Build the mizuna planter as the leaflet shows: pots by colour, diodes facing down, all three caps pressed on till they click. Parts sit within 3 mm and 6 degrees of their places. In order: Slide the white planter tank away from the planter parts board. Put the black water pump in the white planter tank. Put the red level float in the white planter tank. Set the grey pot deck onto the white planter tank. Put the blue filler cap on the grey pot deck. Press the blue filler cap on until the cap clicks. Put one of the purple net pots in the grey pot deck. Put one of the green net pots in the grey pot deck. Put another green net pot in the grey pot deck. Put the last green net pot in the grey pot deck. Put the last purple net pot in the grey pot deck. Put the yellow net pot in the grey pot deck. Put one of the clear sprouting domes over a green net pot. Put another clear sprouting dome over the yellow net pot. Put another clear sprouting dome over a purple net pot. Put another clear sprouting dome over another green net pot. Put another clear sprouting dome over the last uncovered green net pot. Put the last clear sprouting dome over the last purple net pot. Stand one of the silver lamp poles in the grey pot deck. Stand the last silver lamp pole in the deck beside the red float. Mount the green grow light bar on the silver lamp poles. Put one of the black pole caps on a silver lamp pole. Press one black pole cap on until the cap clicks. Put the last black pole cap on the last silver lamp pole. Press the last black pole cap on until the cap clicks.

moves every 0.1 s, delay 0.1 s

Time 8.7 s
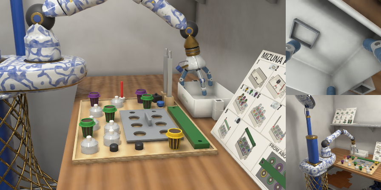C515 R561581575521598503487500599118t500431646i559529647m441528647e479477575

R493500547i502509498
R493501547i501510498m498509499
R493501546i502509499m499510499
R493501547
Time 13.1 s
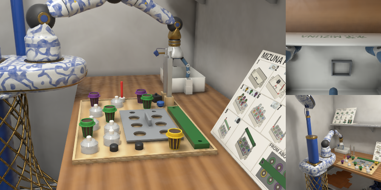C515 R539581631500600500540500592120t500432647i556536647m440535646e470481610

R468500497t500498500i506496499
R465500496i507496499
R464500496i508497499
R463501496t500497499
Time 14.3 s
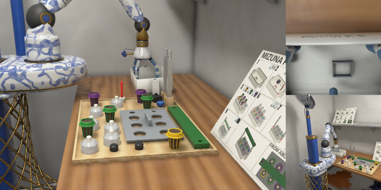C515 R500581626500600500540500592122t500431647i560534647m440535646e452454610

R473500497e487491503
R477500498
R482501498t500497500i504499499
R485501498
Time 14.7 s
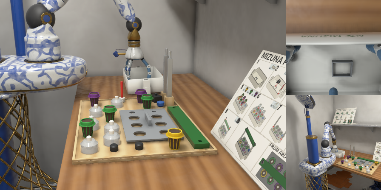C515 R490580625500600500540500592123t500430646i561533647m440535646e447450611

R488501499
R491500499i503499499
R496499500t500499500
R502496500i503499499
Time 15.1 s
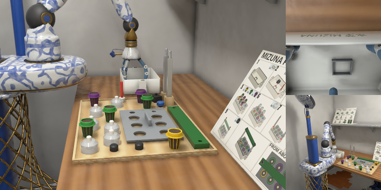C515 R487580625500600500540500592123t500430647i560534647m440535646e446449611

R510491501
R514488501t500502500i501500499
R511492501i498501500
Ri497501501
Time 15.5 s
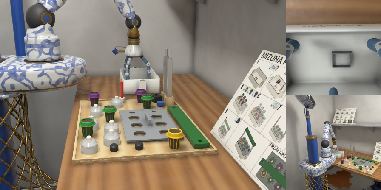C515 R491577625500600500540500592125t500430647i563533646m440535646e446448610

Ri497501501
hold
R499498500t500502500i496499500m504498500
R500491500t500507500i492496500m508495500
R499482498t500511500i489494500m512493500
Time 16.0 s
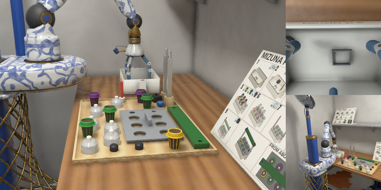C515 R492577625500600500540500592122t500431647i559534646m440534646e446448610

R497476489500501500500t500510500i489494500m512493500
R495473477500503500500t500507500i489494500m512493500
R493476463500505500500t500505500i489494500m511494500
R492481453500506500500t500505500i489494500m511494500
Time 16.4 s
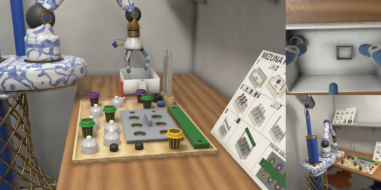C515 R490567621500600500541500591095t500442647i547528646m454527646e441441605

R492486449499507500500t500507500i490494500m511494500
R492489447499508501500t500508500i491495500m504497500
R493493446499509501500t500509500i496497500m504498500
R495495445500509500500t500512500i497498500m502499500e497494481
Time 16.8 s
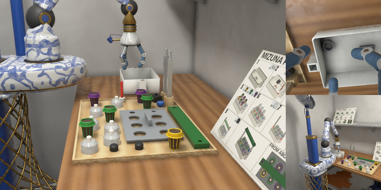C515 R487560600501600500550499586072t500450647i536521646m465520646e436434593

R498497446500509500500t500503500i496498500m504498500e501497483
R501500446499509501500t500511498i483490495m517490496e506500482
R507504446499508501500t500503500i499500500m501499500e514504483
R512508449499508500500t500509498i493496498m507496498
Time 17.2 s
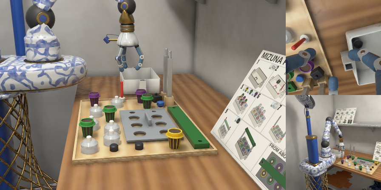C515 R486559576500600501562499579058t500459646i529517646m470517646e436432584

R519513459499507500500t500500501i508505502m492504502
R525516471499505500500
R525515484499503500500
R520512494
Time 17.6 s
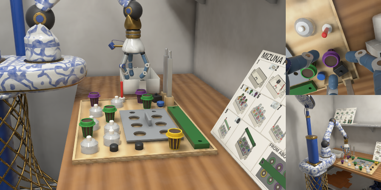C515 R494564559499600501569500572054t500464646i529517646m470517646e447438578

R511506500500501499500m499501500
R503502501
hold
hold
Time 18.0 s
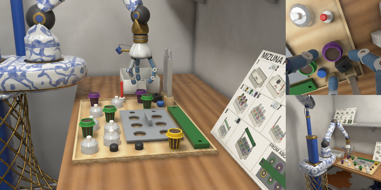C515 R499568557500600500570500571058t500463647i532519646m468518647e452441578

hold
hold
R501505499
R502511498
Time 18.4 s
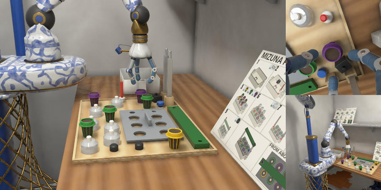C515 R499568557500600500570500571058t500463647i532519646m468519646e452441578

R502515498499500499500
R501517499
R500516500
R500512500
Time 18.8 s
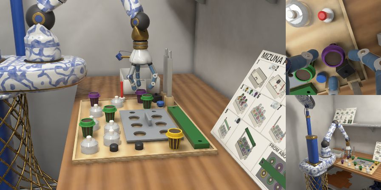C515 R500575557501600499570500571058t500463647i532519646m468519646e456444577

R500509500
R500507499
hold
hold
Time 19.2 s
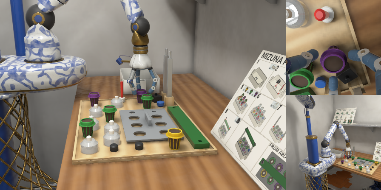C515 R500578556501600499570500571058t500463647i532519646m468519646e459447576

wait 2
Rt500503500i498499500m502499500
Rt500505500i496497500m504498500
Rt500505500
Rt500505500i496497500m504498500
Rt500505500i496498500m504498500
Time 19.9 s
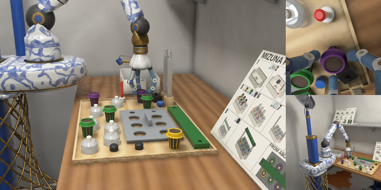C515 R500578557501600499570500571051t500467647i529517646m470517646e459447576

Rt500505500i496498500m504498500
Rt500505500i496498500m504498500
Rt500505500i496498500m504498500
Rt500499500i501500500m504498500
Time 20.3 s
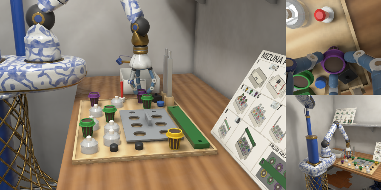C515 R500578557501600499570500571042t500472647i525515646m475515646e459447576

Rm504497500
Rm504497500
Rm504497500
Rm505497500
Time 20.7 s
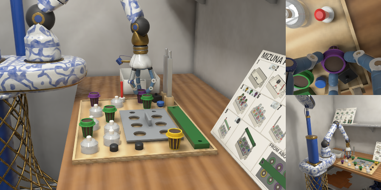C515 R500578556501600499570500571040t500471647i526515646m478513647e459447576

Rm505498500
Rt500501500m505498500
Rt500504499i496498499m504498498
Rt500508497i490495497m509495495
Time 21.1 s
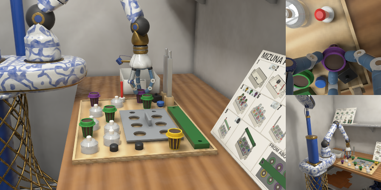C515 R500578556501600499570500571039t500471647i527515647m481510647e459447576

Rt500511496i485492495m514493493
Rm514493493
R500501500i486492495
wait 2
R498498499
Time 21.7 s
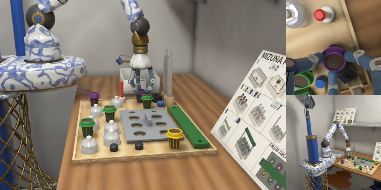C515 R500578557501600500570500571035t500474646i526515646m481510646e459447576

R496495497
R493494494t500507497i487494495m512494494
R489495491t500506498i489495496m509496495
R488498490
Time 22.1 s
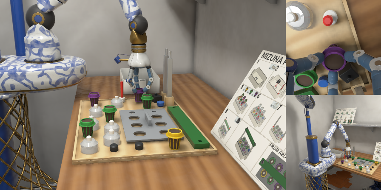C515 R497576555501600500570500571035t500474646i526515646m482510646e457445575

R489501490
R491503493m510496496
R493504495
R496505497
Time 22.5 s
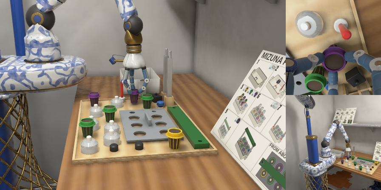C515 R493577551501600500570499571036t500474646i526515646m481510646e456444572

R498504498
R499502499
hold
Rt500507498i488493496m512495495
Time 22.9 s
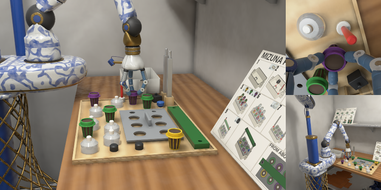C515 R492578551501600500570499571036t500474646i526515646m481510646e456444571

Rt500508498i486492495m514494494
Rt500506498i489494496m511495495
Rt500502499i496498499m504498499
R500500500t500499500i501500500m499500500
Rt500498500i501501500m499501500
R500499500t500498500i502501500m498501500
R500498500t500497500i502501500m497502500
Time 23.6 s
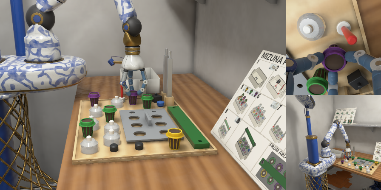C515 R492578551501600500570500571038t500473646i527516646m480510647e456444571

R500497500t500494500i505503500m493504500
R500497500t500494500m490506500
R500496500i503501500
Rt500497500i500499500
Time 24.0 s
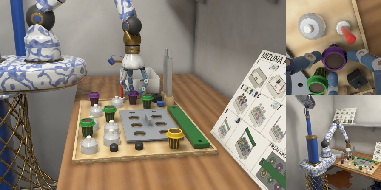C515 R492577551501600500570500571049t500467646i531518646m475514647e455444571

Ri499499500m498502500
hold
hold
R501491500t500496500i503502500m497502500
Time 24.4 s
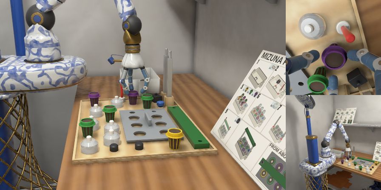C515 R492576551501600500570500571055t500465646i531518646m470517647e455443571

R502481501
R505470503500501499500m497502500
R509463505499503498500e477484514
R514456508498504497500e475484516
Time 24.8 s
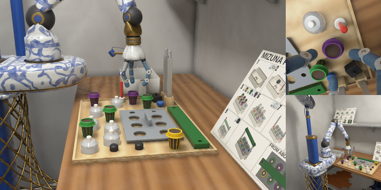C515 R494567551502600499571499570061t500461646i534519646m467519647e450440573

R519453510498504497500e474485514
R524454511498504496500e479489511
R528461513498505496500
R529488515498506496500
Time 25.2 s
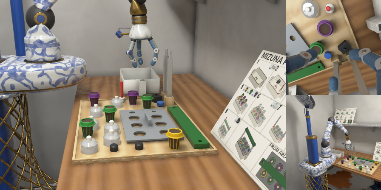C515 R503548555508600496575497566062t500461646i534519646m466520647e440433579

R529519514498505496500
R522540509498505495500
R512549505498505495500
R504550502499504496500
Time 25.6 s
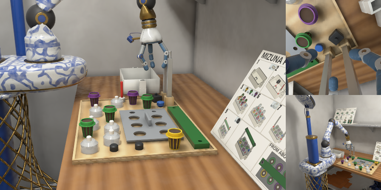C515 R513556560513599492580494560062t500461646i534519646m466520647e446438584

R502546501499503497500
R500536500
R499526501500500498500
R499514500
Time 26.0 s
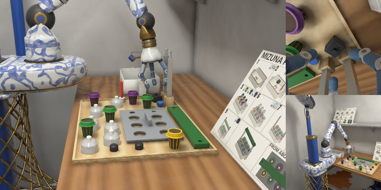C515 R514574561516598490582493557062t500461646i534519646m466520647e457447585

hold
R500500500
hold
hold
hold
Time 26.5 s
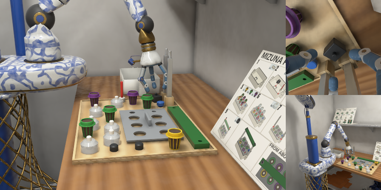C515 R514576561517598490582492557062t500461646i534519646m466520647e459448583

R500508499
R500516498500500499500
R500520499
R499519499
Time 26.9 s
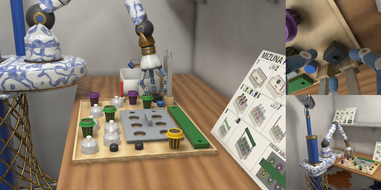C515 R514581560517598490581491557062t500461646i534519646m466520647e461450582

R499515500
R500510500
R500505500
R500502500
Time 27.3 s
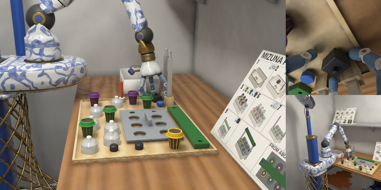C515 R514587560518598490581491557062t500461646i534519646m466520647e465454581

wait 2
Rt500502500i498499500m502498500
Rt500504500i496498500m504497500
hold
Rt500504500i496498500m505498500
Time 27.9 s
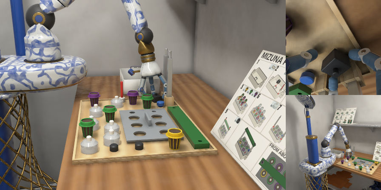C515 R514587560518598490581491557059t500462646i533519646m468518647e465454580

Rt500504500i496498500m504498500
Rt500504500i496498500m504498500
Rt500504500i496498500m504497500
Rt500504500i499499500m501500500
